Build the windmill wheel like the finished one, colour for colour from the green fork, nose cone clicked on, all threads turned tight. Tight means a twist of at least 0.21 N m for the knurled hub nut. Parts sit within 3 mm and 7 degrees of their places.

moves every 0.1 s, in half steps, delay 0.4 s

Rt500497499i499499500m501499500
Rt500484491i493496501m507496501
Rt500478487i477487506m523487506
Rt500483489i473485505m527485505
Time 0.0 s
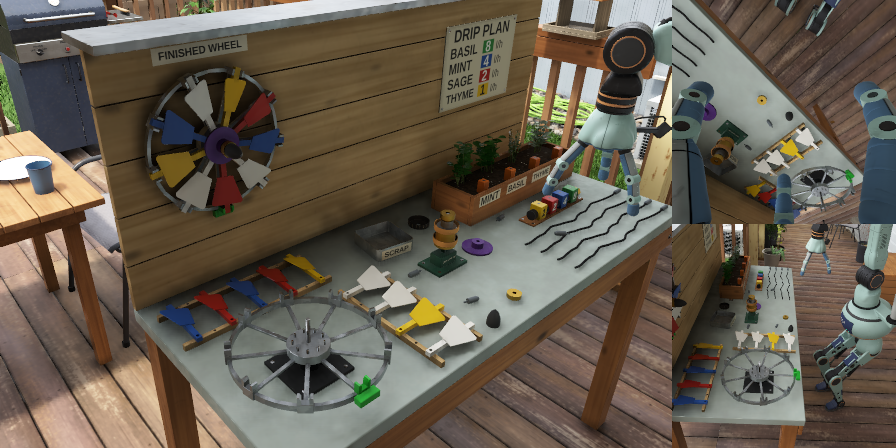C530 R616615486500600500446500416142t500418647i571541647m429541647e693543446

Ri473485503m527485503
Ri473485499m527485499
Ri476486496m524486496
Ri482489495m518489495
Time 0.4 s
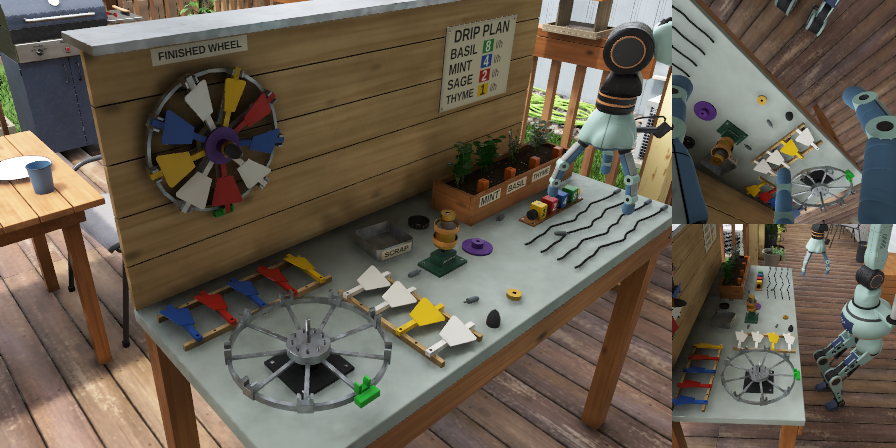C530 R616615486500600500446500416132t500398635i552530651m448530651e693543446

hold
hold
Rt500498499i498499499m502499499
Rt500497498
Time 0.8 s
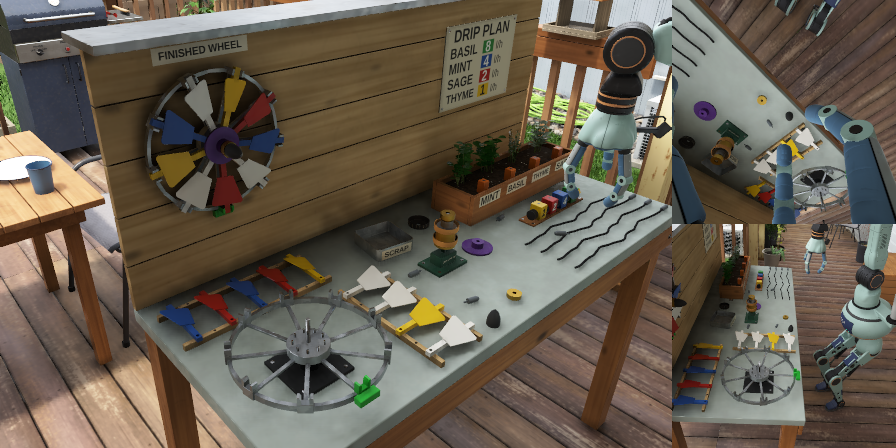C530 R616615486500600500446500416088t500396634i523513649m477513649e693543446

Rt500497498
Rt500498499
B501501500
B505505500
B510509499
B515514498
B519518498
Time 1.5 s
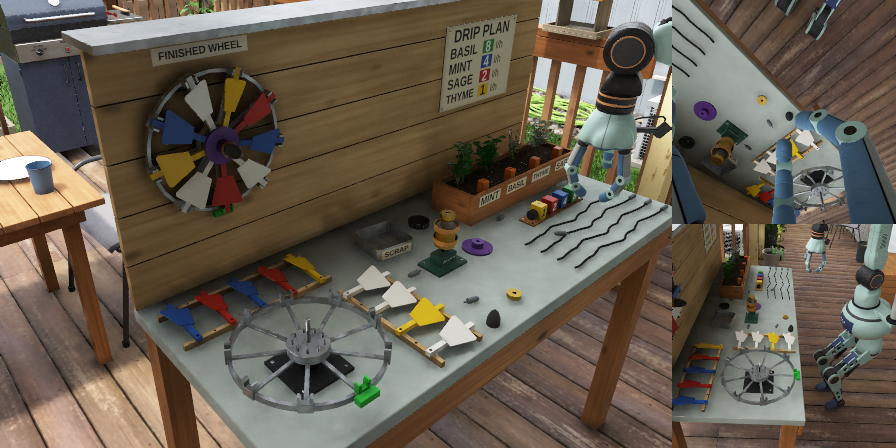C530 R616615486500600500446500416084t500392631i518511647m482511647e693543446

B523522498
B528526498
B531529497
B534532497
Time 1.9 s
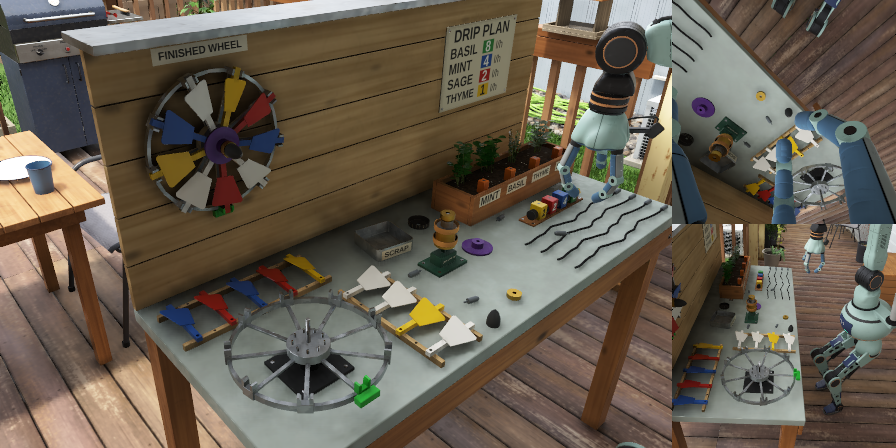C530 R610615485499600500445500416084t500392631i518511647m482511647e685543445

B536534497
B538536496
B539537496
B540537496
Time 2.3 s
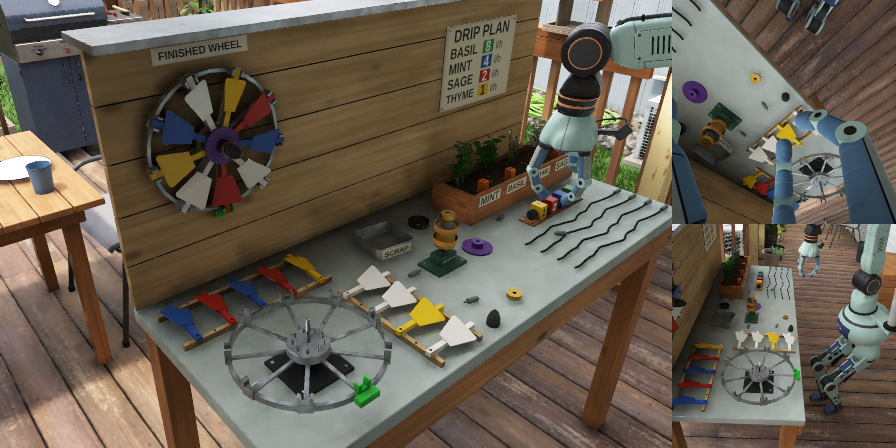C530 R593615482499600500445500417084t500392631i518511647m482511647e667543442

B540537496
B539536496
B538536497
B536535497
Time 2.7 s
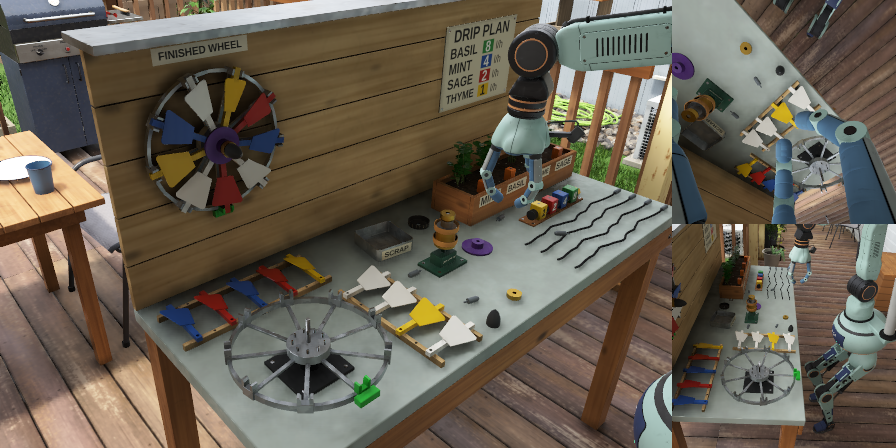C530 R571615479499600500444500417084t500392631i518511647m482511647e644543438

B534532497
B531529497
B527525497
B523522498
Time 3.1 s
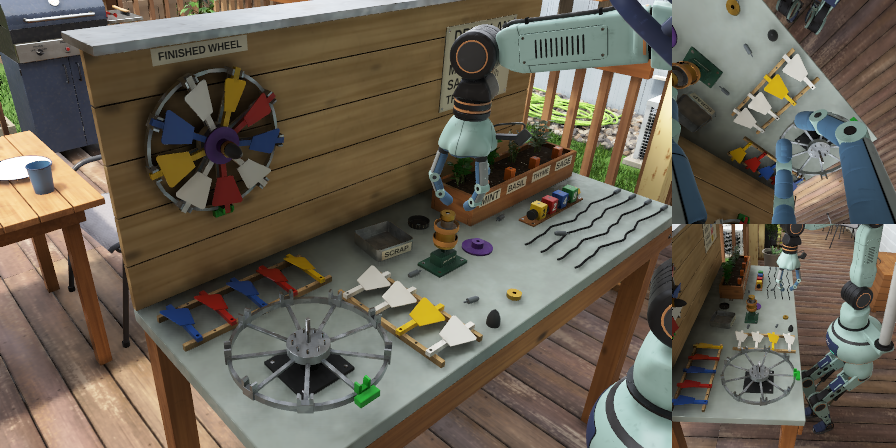C530 R548615477500600500443500418084t500392631i518511647m482511647e622543434

B519519498
B515514499
B511509499
B506505499
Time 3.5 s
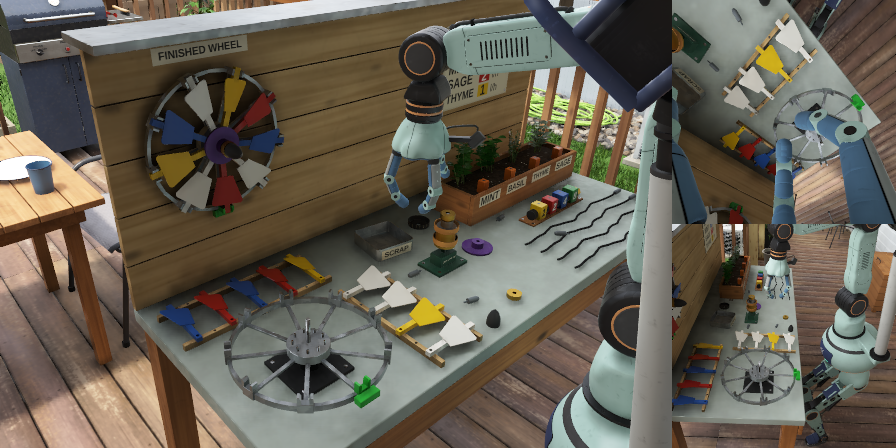C530 R531615475500600500442500418084t500392631i518511647m482511647e605543432

hold
hold
hold
hold
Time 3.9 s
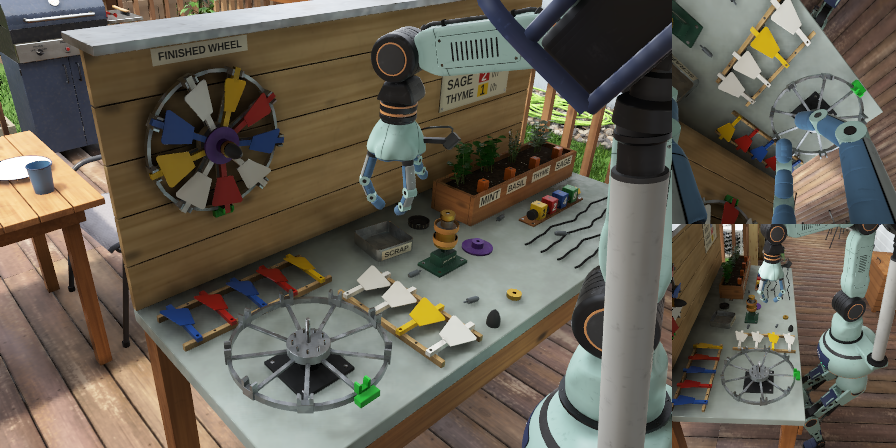C530 R523615474500600500442500419084t500392631i518511647m482511647e599543431

hold
hold
hold
R499506502500498500500
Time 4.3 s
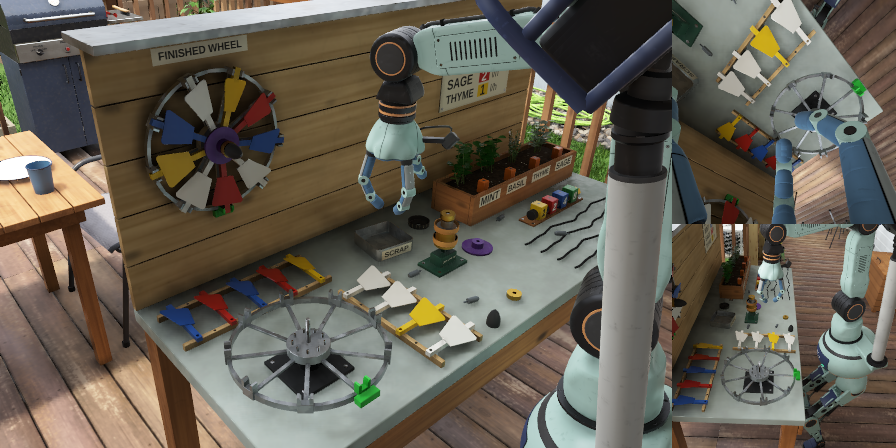C530 R523615474500600500442500419084t500392631i518511647m482511647e599543431

R496518507500494500500
R481544523500482500500
R462570546500464500500
R438590575500442500500
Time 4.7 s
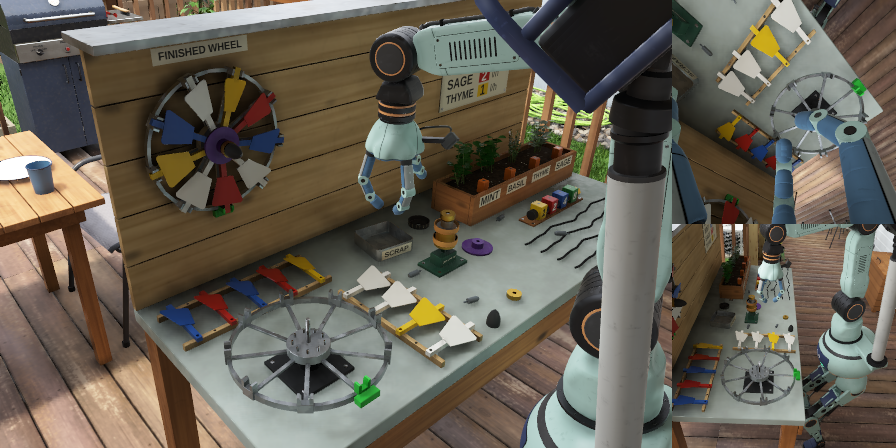C530 R523615474499600500442500418084t500392631i518511647m482511647e598543431

R423604595500426500500
R417610605500420502500
R413612608500416502500
R415610607502416501500
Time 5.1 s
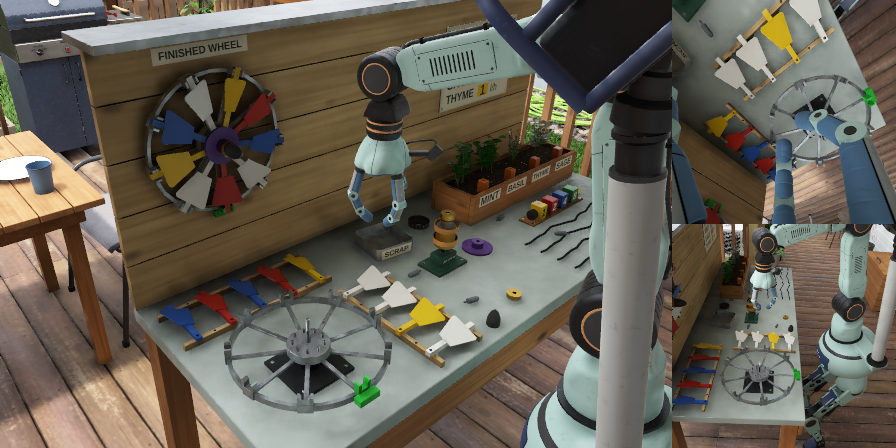C530 R515629484500600500466500406084t500392631i518511647m482511647e586546438

R415614605502416501500
R427612590503428503500
R443606570501446504500
R467574541501468504500
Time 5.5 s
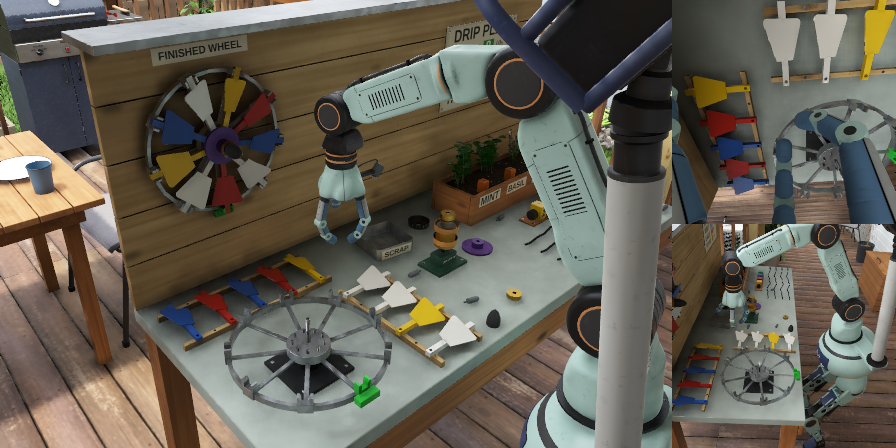C530 R497653506501600499526499403084t500392631i518511647m482511647e562560458

R484544520502484501500
R495518505
hold
hold
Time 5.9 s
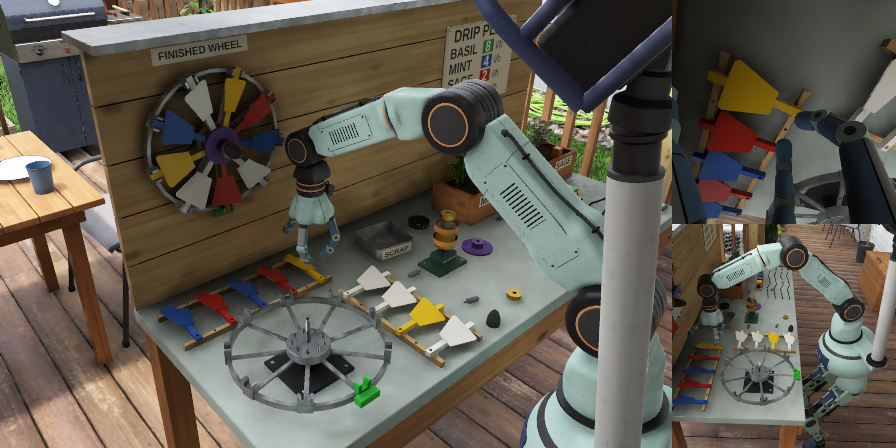C530 R485674522501600499563499422084t500392631i518511647m482511647e548579471

hold
R500502500
R500506502
R502514501
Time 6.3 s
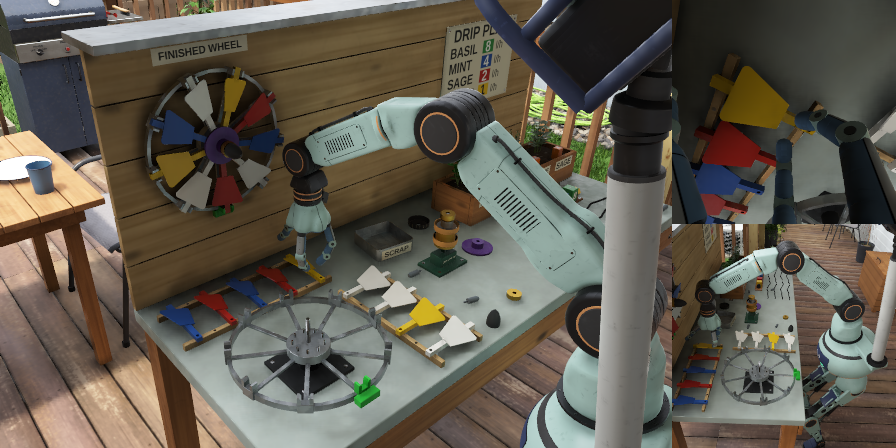C530 R485676522500600500565500424084t500392631i518511647m482511647e547580472

R502520501
R502522500
R500522500
R500516500
R500508500
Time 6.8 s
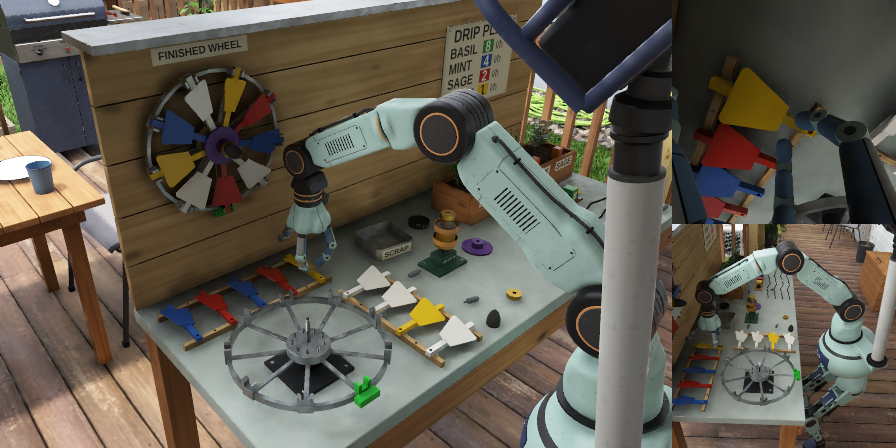C530 R485678523500600500564500424084t500392631i518511647m482511647e546581472

R500504500
hold
hold
hold
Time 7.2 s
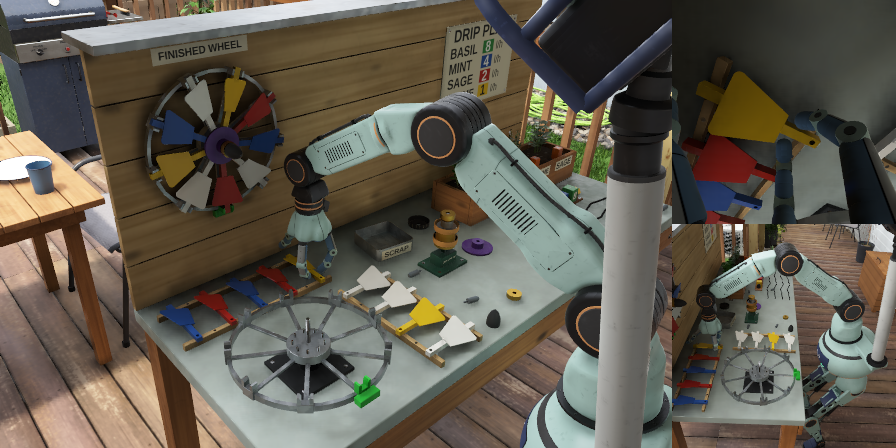C530 R485682523500600500564500424084t500392631i518511647m482511647e546582473

Ri490494500m510494500
hold
hold
Ri494497499m506497499
Ri491497497m509497497
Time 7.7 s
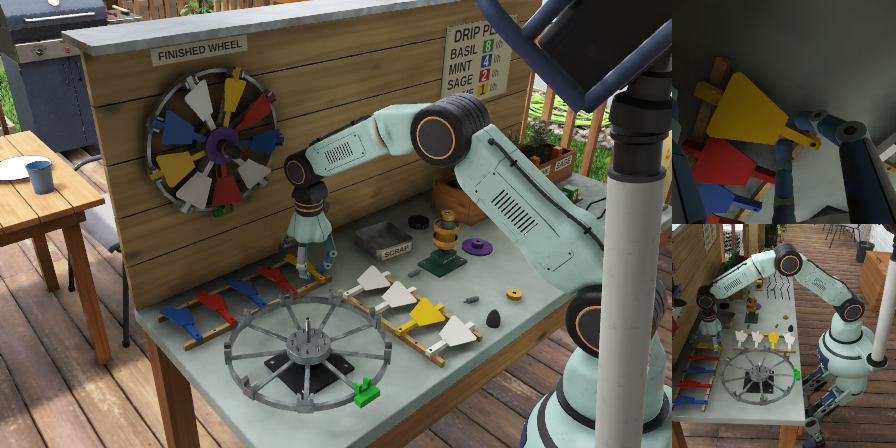C530 R485683523500600500564500424084t500392631i518510647m482510647e546582473

Ri488496496m512497496
Ri485497494m515497494
Ri483497492m517497492
Ri481498490m519498490
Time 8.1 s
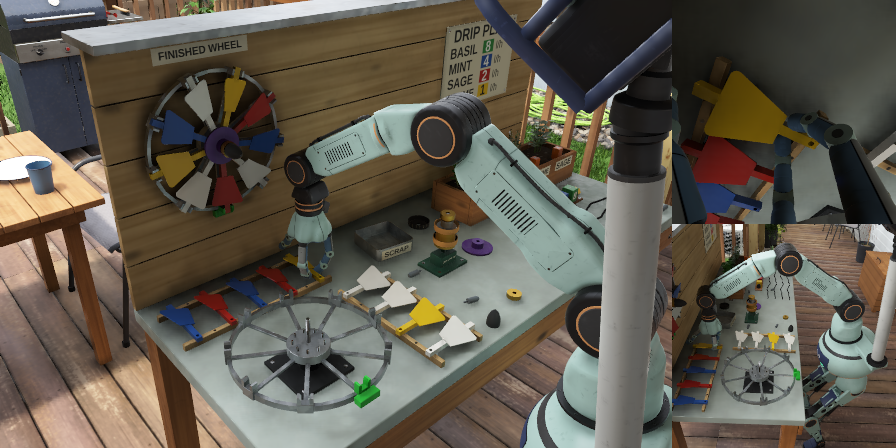C530 R485683523500600500564500424074t500392631i512505648m488505648e546582473

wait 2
R500492500
R500480498
R498454490500502500500
R498430476500504500500
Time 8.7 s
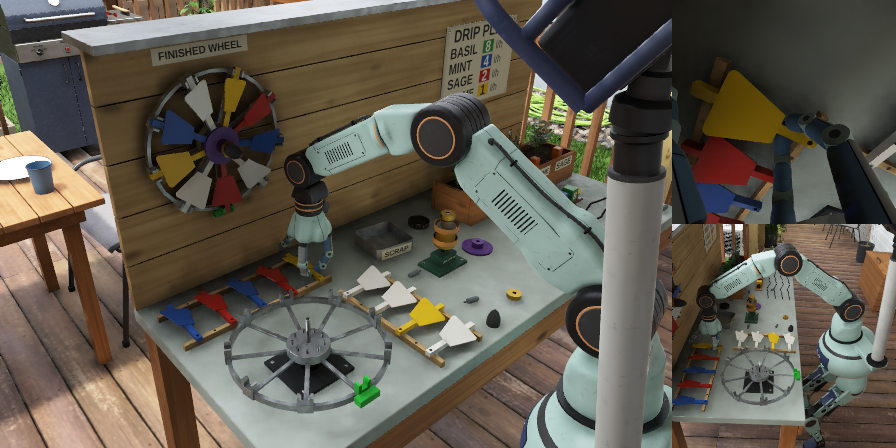C530 R485683523500600500564500424072t500392631i511504648m489504648e546582473

R496414443500510500500
R494416409500518500500
R491436381500522500500
R492462368500524500500
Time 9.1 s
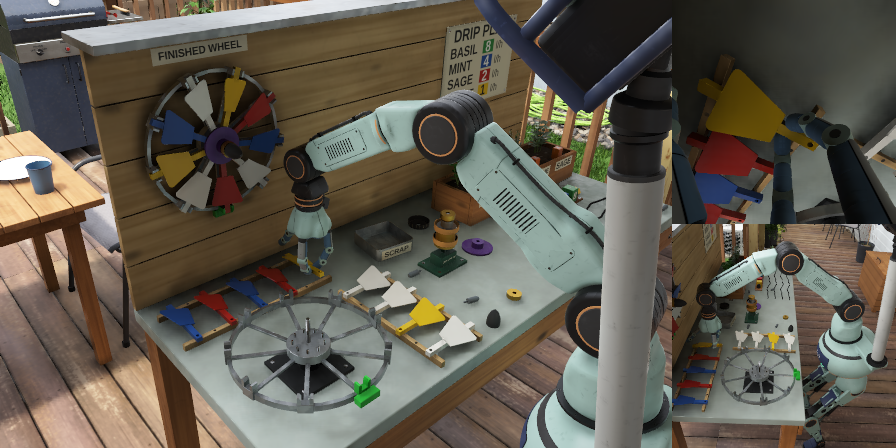C530 R485676521500600500564500423072t500392631i511504648m489504648e548578470

R493482362500524498500
R491496364498524499500
R492508376498522500500
R493516397498520500500
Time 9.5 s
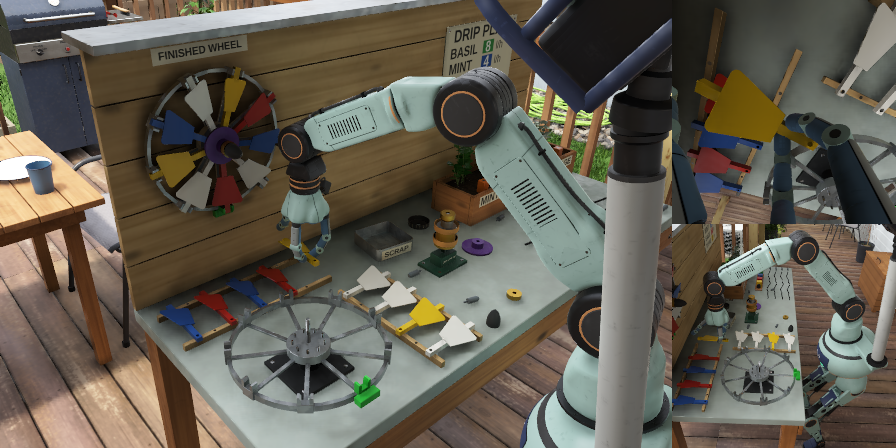C530 R483660500500600501553501415072t500392631i511504648m489504648e554565456

R496518433498512500500
R498518466498506499500
R499512488
hold
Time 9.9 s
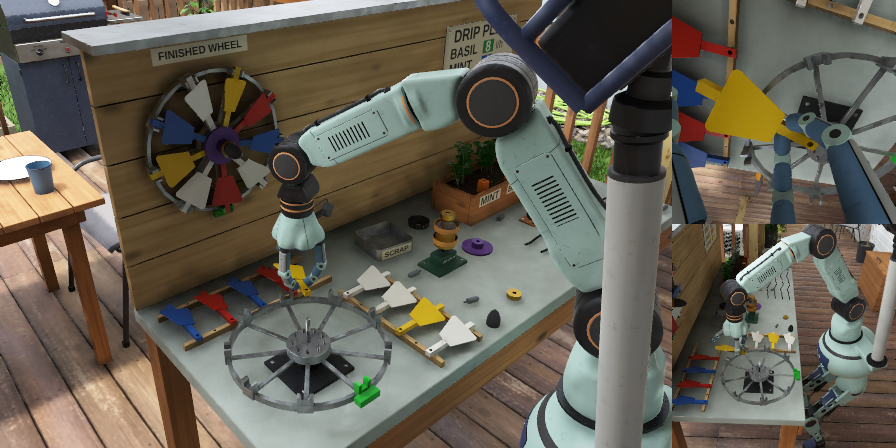C530 R482660472500600501537501407072t500392631i511504648m489504648e556560446

hold
R500500500
R500504502
R500510502
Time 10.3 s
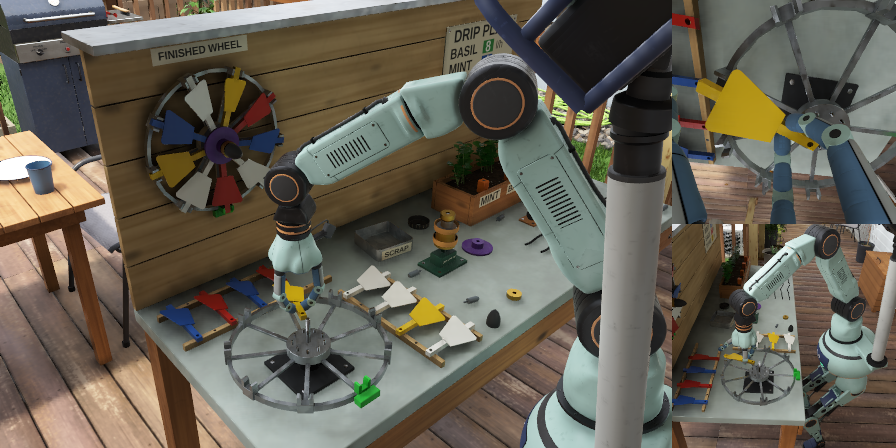C530 R481663465500600500533500406072t500392631i511504648m489504648e555560445

R500516502
R500522500
R502526500
R502524500
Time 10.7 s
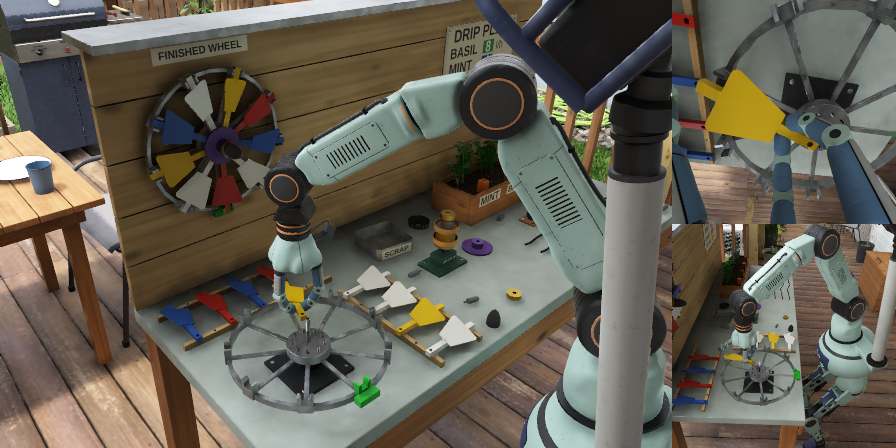C530 R481664466500600500533500406072t500392631i511504648m489504648e555560445

R500518500
R498512500
R500506500
hold
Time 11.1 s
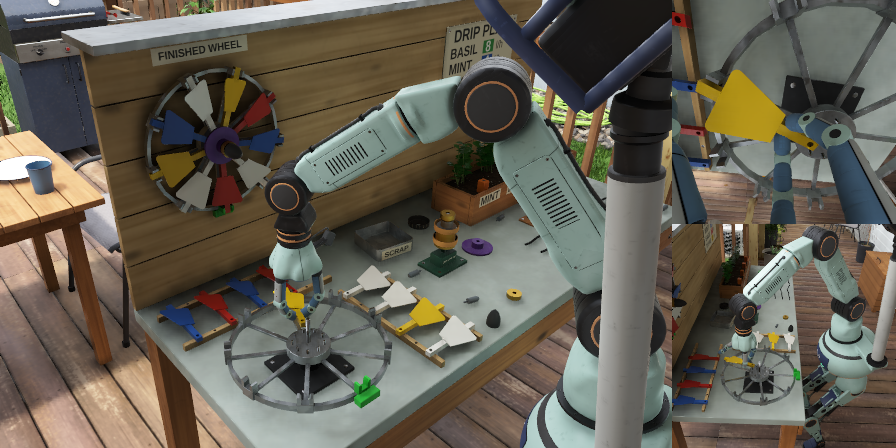C530 R481669466501600500533499406072t500392631i511504648m489504648e553562446

R500500500
hold
hold
Ri510506500m490506500
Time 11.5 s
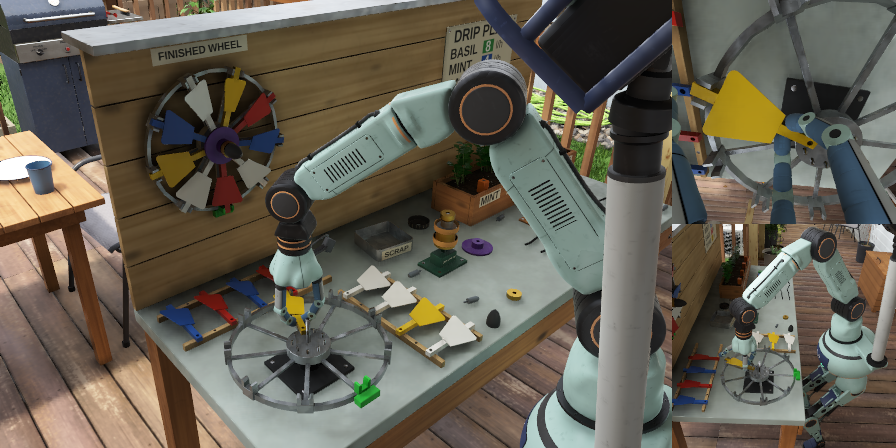C530 R481671466500600500533500406072t500392631i511504648m489504648e552562446

Ri511506499m489506499
Ri511506499m489506499
hold
Ri500501500m500501500
Ri497500500m503500500
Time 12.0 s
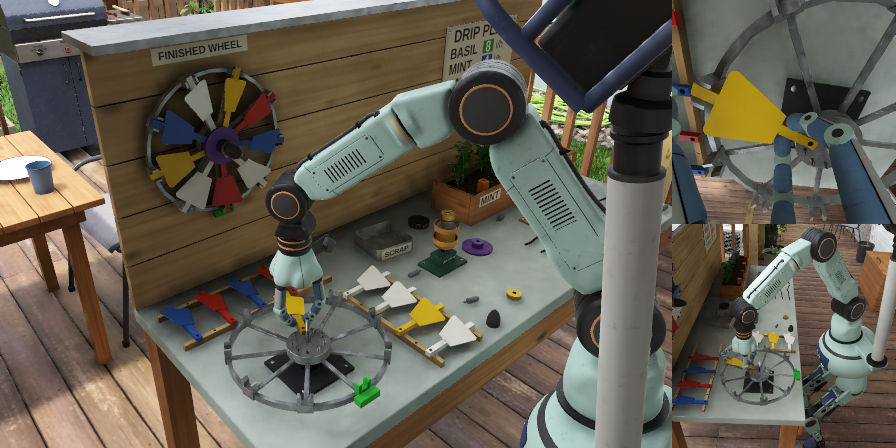C530 R481671466500600500533500406080t500392631i516507647m484508647e552562446

hold
hold
hold
R500494500i499500500m501500500
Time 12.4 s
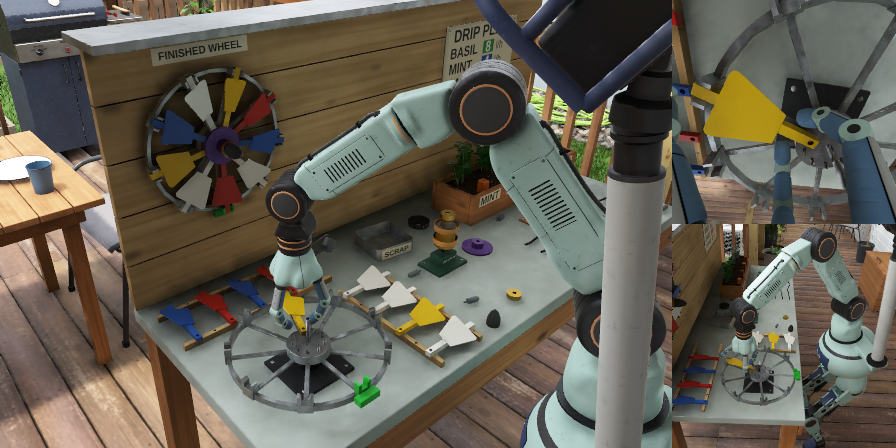C530 R481671466500600500533500406087t500392631i521510647m479511647e552562446

R500484502
R498462509500498502500
R495442520502494501500
R489434546502488501500
R481444575505482503500
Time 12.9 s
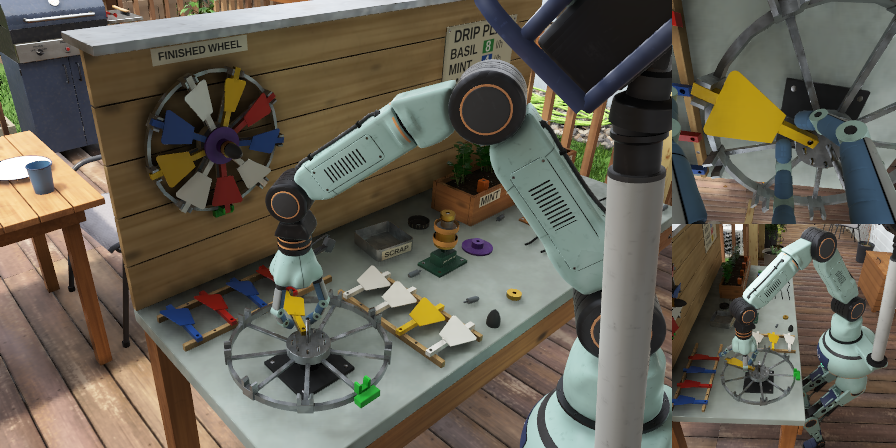C530 R481670466500600500533500406084t500392631i519510646m481510646e553562446

R475480601505478503500
R471518616507474504500
R470554619507472504500
R471574614507474504500
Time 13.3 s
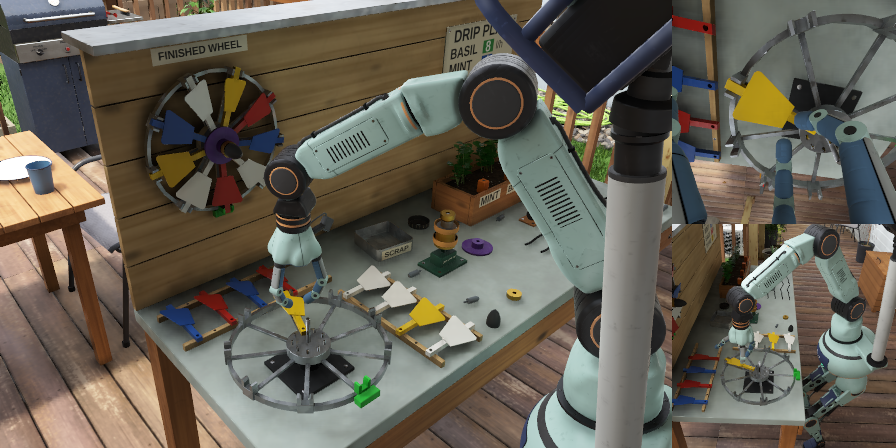C530 R480658473499600501539502408084t500392631i518510646m482510646e555560447

R478578594507478504500
R484568568507484502500
R491544537505492503500
R496522516
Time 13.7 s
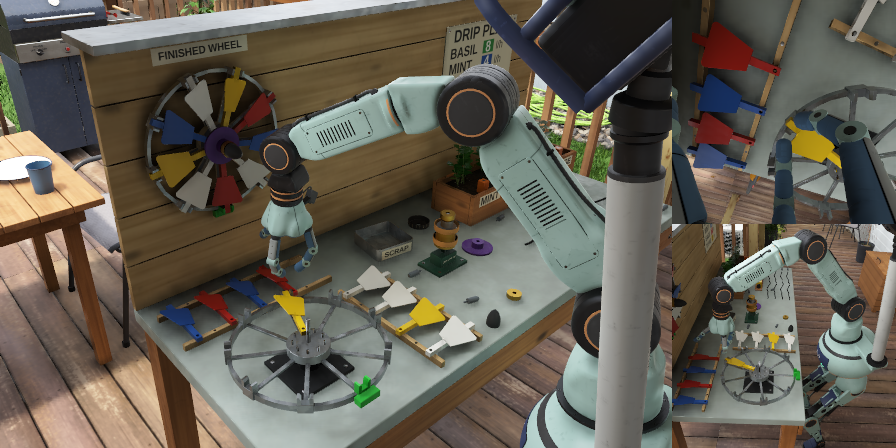C530 R474663498496600505556506418084t500392631i518510646m482510646e547571459

R501508504
R500504500
hold
R500500500500498500500
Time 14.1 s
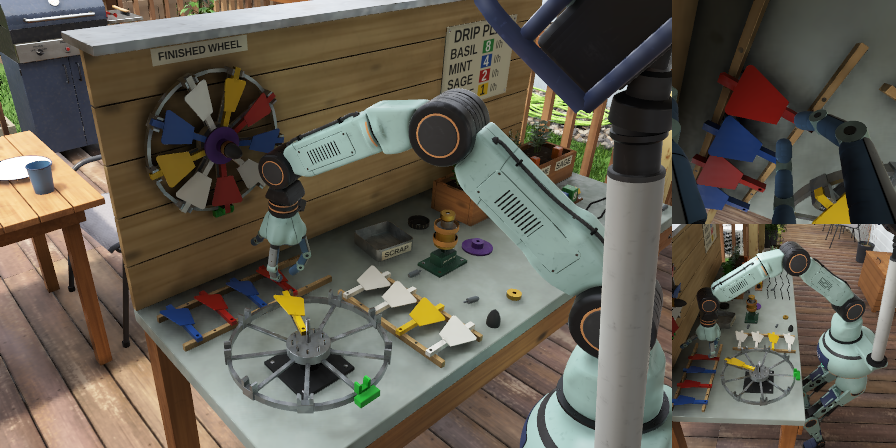C530 R470675510493599507564510424084t500392631i518510646m482510646e543579464

hold
R500500500
hold
R500502498
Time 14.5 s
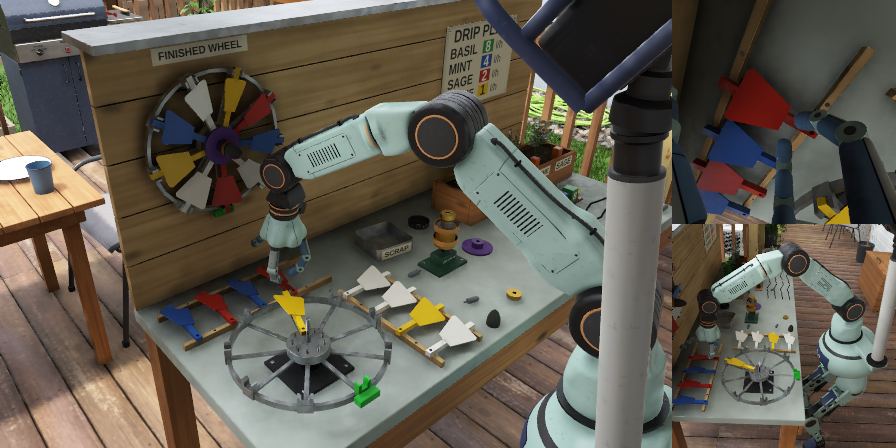C530 R470676510493599508564511424084t500392631i518510646m482510646e543579464

R500506498
R502514500
R502520500
R500524500
R500524500
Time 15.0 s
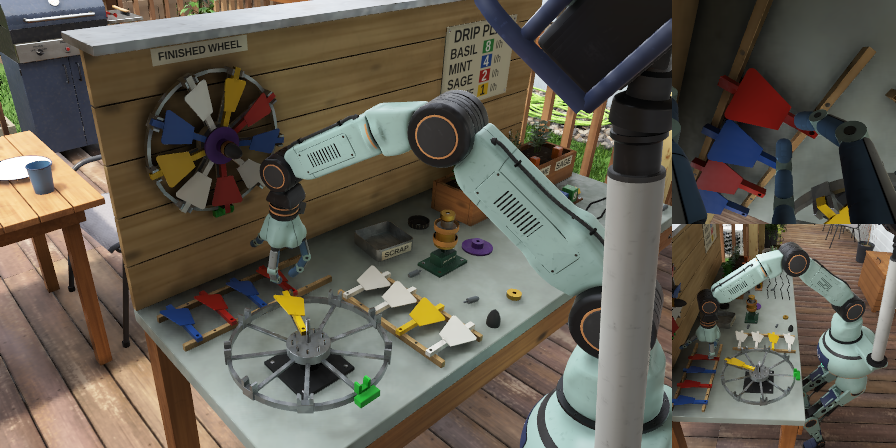C530 R470677510493599508564511424084t500392631i518510646m482510646e543579464

R500518500
R500508500
hold
hold
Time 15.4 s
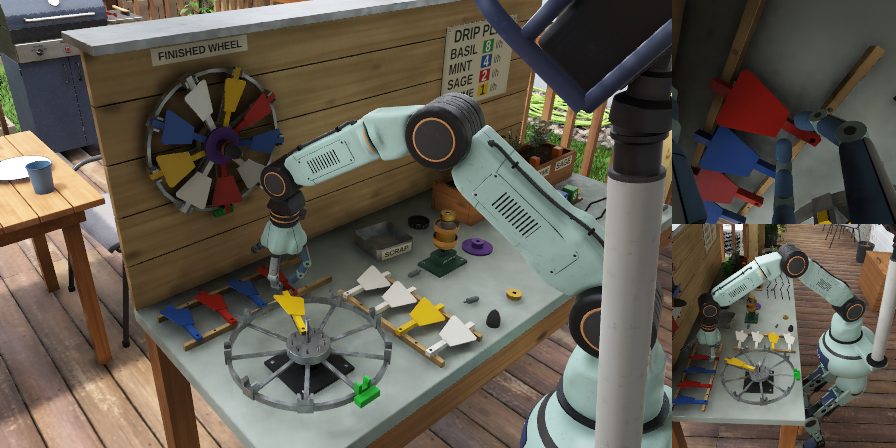C530 R471681510493599508564510424084t500392631i518510646m482510646e542581465

R500500500i491495500m509495500
Ri490495500m510495500
hold
Ri494497500m506497500
Ri491496498m509496498
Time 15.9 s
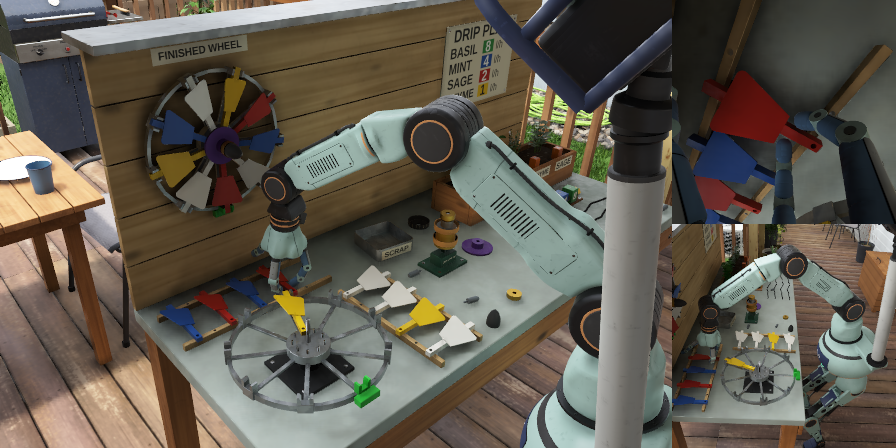C530 R471683510493599508564511424082t500392631i517509647m483509647e541581465

Ri488496496m512495496
Ri485496494m514496494
Ri483498492m517497492
Ri482499490m519499490
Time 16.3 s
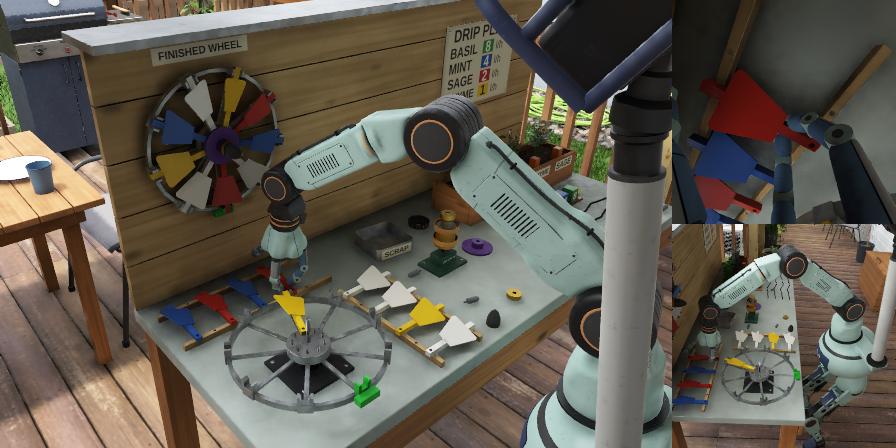C530 R471682510493599508564511424073t500392631i512505648m488505648e541581465

Ri482502490m519502490
hold
hold
R500492500
R500482498
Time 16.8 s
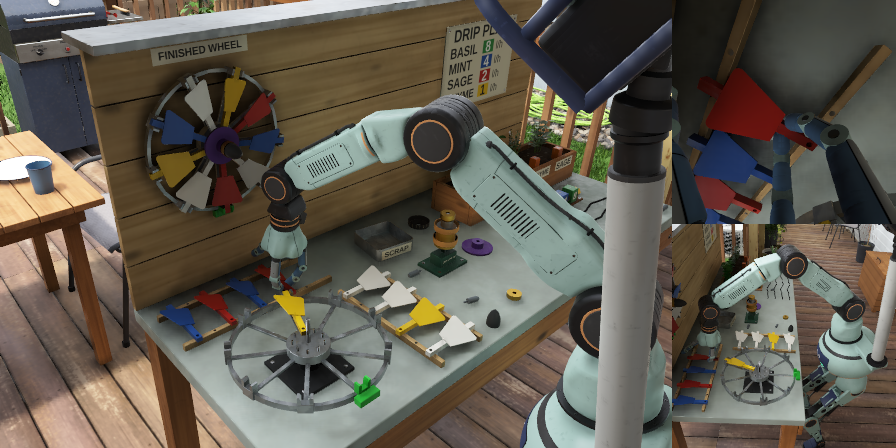C530 R471682510493599508564511424072t500392631i511504648m489503648e541581465

R502454493500506500500
R510428481500514500500
R523412453498532499500
R539412423496552499500
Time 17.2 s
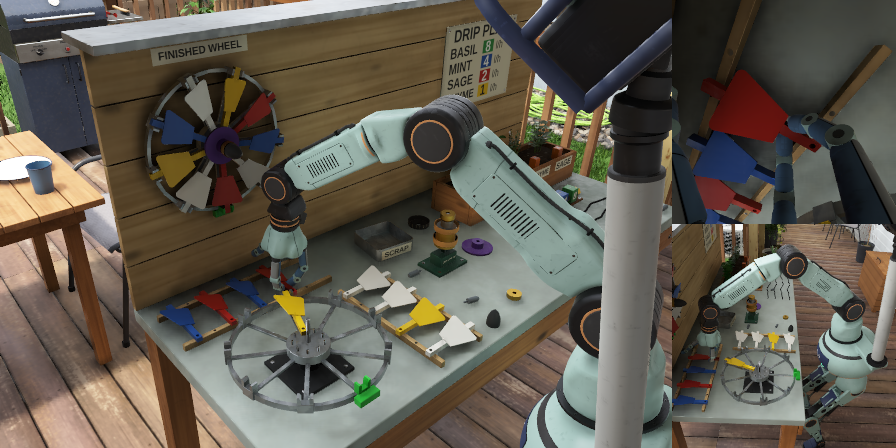C530 R471681510493599508564511424073t500392631i512507647m489507647e542580465

R550430395494570499500
R557456381493582498500
R559480378495584497500
R554496386497580497500
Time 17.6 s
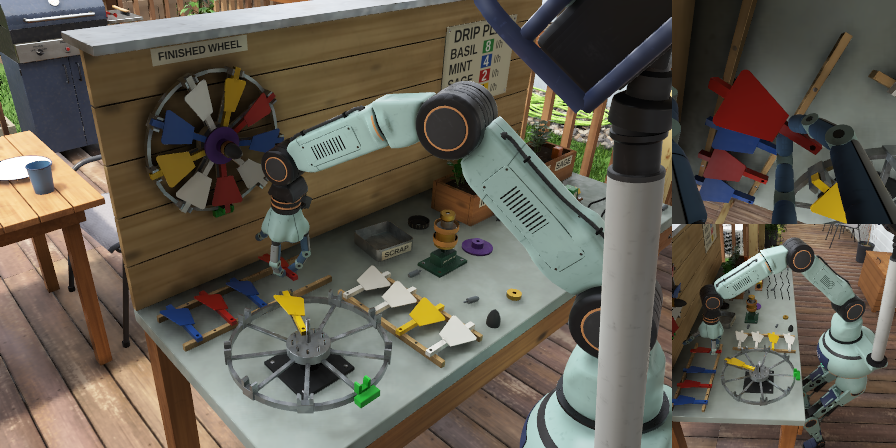C530 R474666503494600508550510414074t500392631i512507648m489507648e550568457

R545508407497566497500
R533516432497546497500
R516520465497524497500
R505518486498510499500
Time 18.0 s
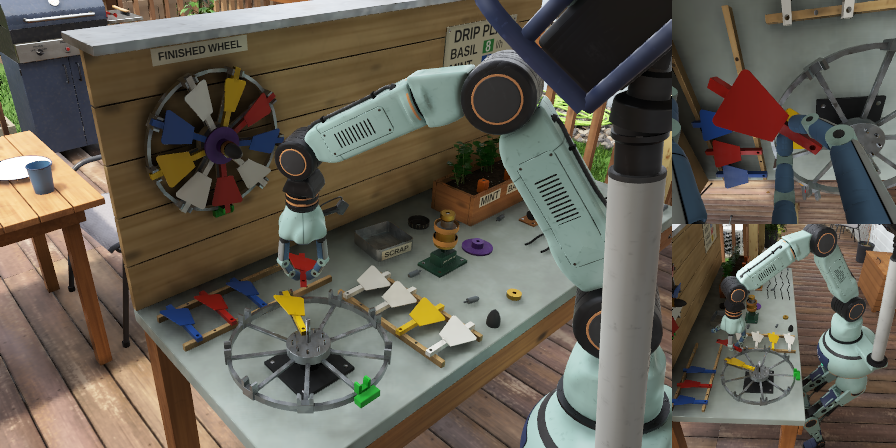C530 R486658478499600507494507400074t500392631i512507648m489507648e561556445

R501512498
hold
hold
hold
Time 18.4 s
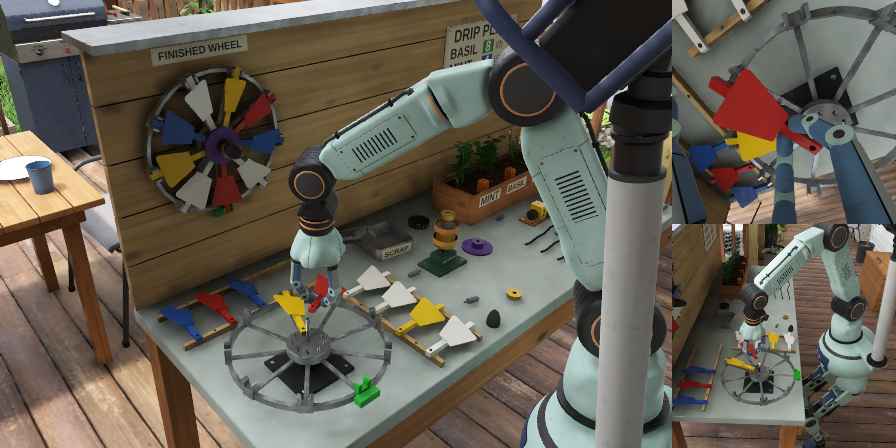C530 R492661466502600505465506406074t500392631i512507648m489507648e563555443

R500502502500498500500
R500504502500496502500
R501508504499496502500
R501512504497496503500
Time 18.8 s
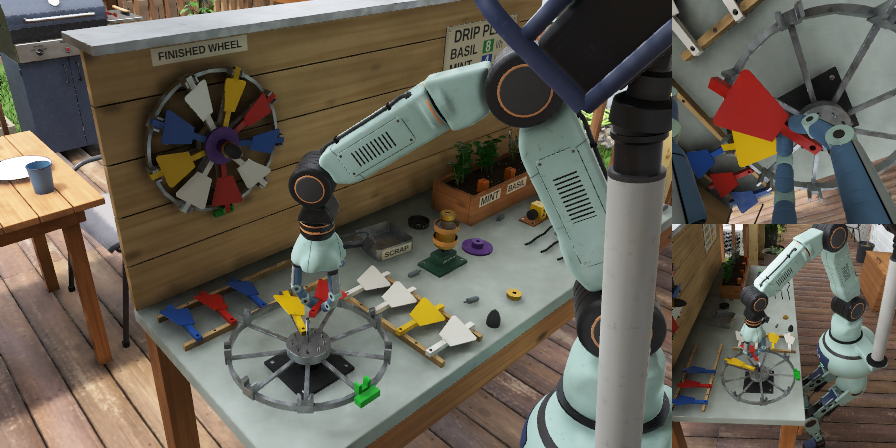C530 R492662466502600505465505407074t500392631i512507648m489507648e563555443

R500518502
R500522500496500501500
R500524500496500501500
R500524500
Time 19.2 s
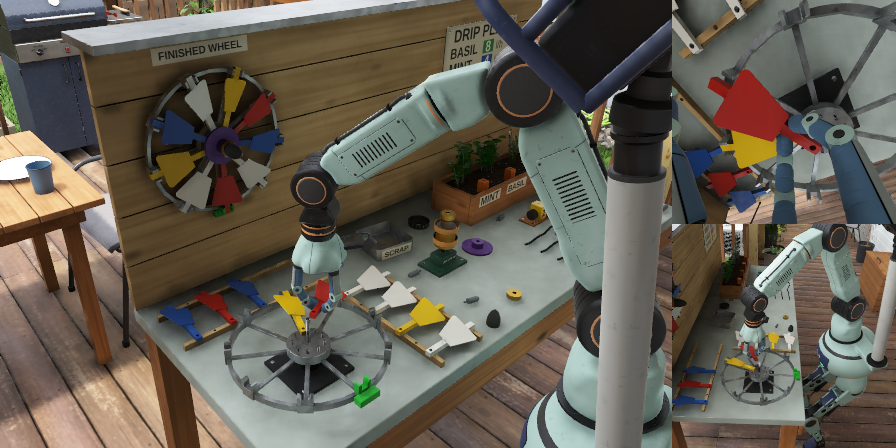C530 R492664467500600503467503405074t500392631i512507648m489507648e563555443

R500520500499500502500
R500516500497500503500
R500510502
hold
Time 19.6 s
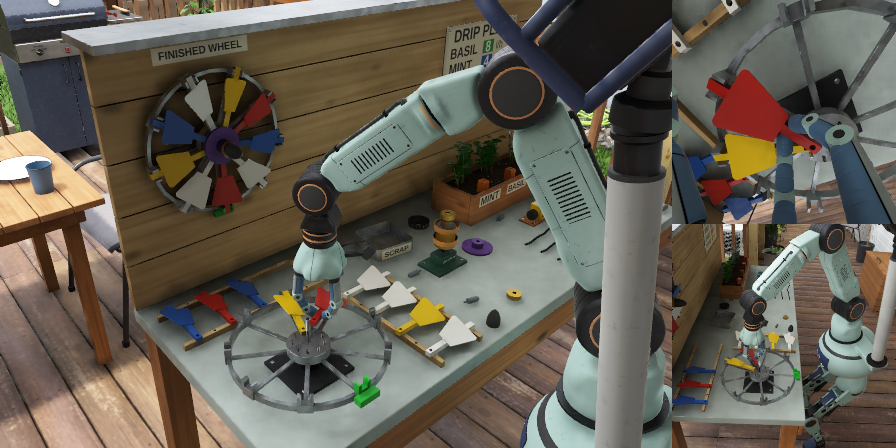C530 R492669467500600502468501405074t500392631i512507648m489507648e561557445

R500502500
hold
hold
hold
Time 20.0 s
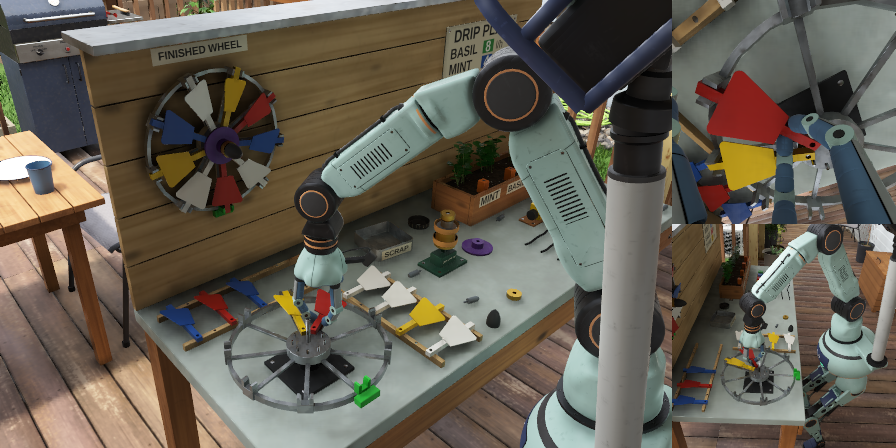C530 R492671467499600500468500405074t500392631i512507647m489507647e560557445

Ri508505500m490506500
Ri513507500m489506499
Ri512507499m489506498
Ri507503500m493503500
Ri499499500m499500501
Ri495497501m502498503
Ri495497500m506496503
